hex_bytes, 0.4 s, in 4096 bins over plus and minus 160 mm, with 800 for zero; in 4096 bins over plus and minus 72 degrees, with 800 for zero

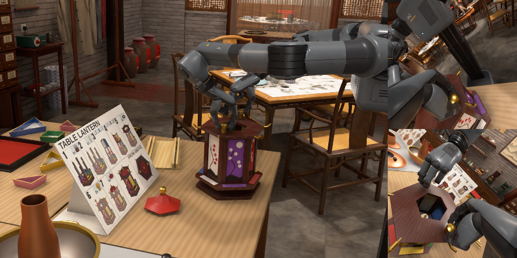R 181 450 1481, 1 100 0, -99 1 -15, 18, tips 17 30 123, 25 65 124, 6 63 124, -14 43 56. L 109 453 1325, 2 100 -1, -96 1 -27, 17, tips 17 -31 123, 25 -66 125, 6 -63 124, -14 -43 56. Base. Camera 712, 1 33 94, 100 -3 0

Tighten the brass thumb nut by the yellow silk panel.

8068027F47F3803ACEF878008008008008008008007EC7F68008008007F27FF8007F2809AC8FB37F9815801800800800800800800800800800800800800
